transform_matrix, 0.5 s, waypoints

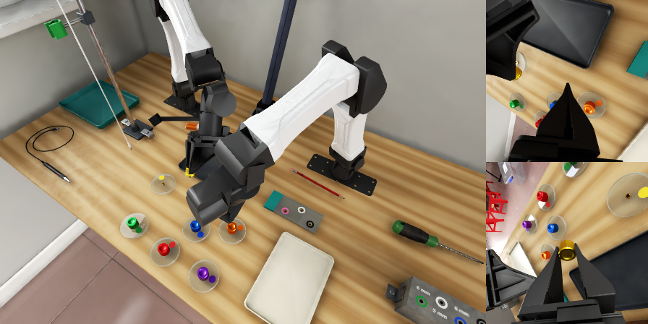R 348 -25 113, 57 22 -79, -38 -78 -50, 24. L 331 86 110, -15 -45 -88, -13 89 -43, 0. Camera 618 311 634, -53 -35 -77, -54 84 -1
right matrix: 0.724 -0.383 0.574 0.348 -0.587 -0.779 0.221 -0.025 0.362 -0.497 -0.789 0.113; gripper: 0.024
left matrix: -0.979 -0.129 -0.155 0.331 -0.047 0.893 -0.448 0.086 0.196 -0.431 -0.881 0.110; gripper: 0.000

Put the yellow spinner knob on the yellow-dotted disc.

right matrix: 0.728 -0.680 0.083 0.377 -0.685 -0.728 0.038 -0.107 0.035 -0.085 -0.996 0.071; gripper: 0.014
left matrix: -0.858 0.504 0.099 0.266 0.479 0.855 -0.196 0.117 -0.184 -0.121 -0.975 0.109
